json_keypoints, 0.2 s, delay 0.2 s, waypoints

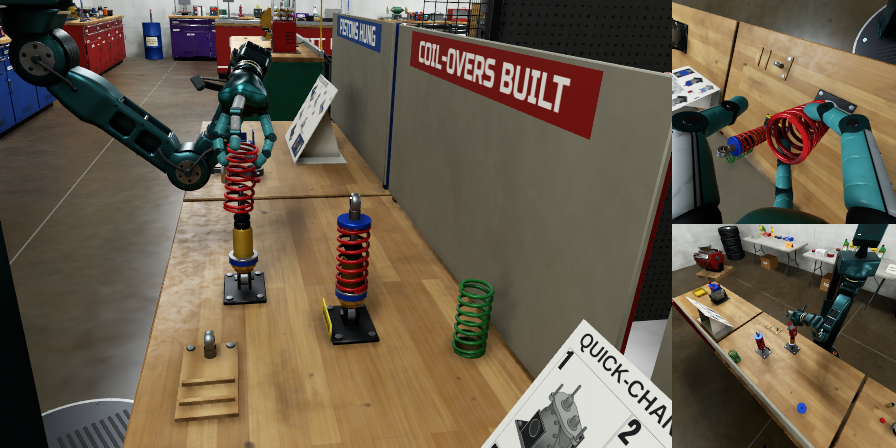R 303 -346 290, -37 -45 -81, 52 62 -58, 68, tips 0 -55 152, 31 18 155, -30 18 155. Base. Camera -209 -1233 566, 60 71 -38, 77 -64 3
{"arm": {"points": [348.2, -292.3, 387.8, 280.3, -373.1, 315.7, 326.2, -318.4, 264.7], "thumb": [0.0, -55.3, 152.5], "index": [31.2, 18.0, 154.6], "middle": [-30.4, 17.6, 154.6]}, "base": [0.0, 0.0, 0.000]}

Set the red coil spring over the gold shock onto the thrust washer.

{"arm": {"points": [343.6, -287.3, 372.6, 281.4, -364.3, 295.5, 319.6, -318.6, 253.5], "thumb": [0.0, -54.2, 152.2], "index": [21.7, 12.9, 152.0], "middle": [-22.4, 13.5, 152.7]}, "base": [0.1, 0.0, 0.000]}
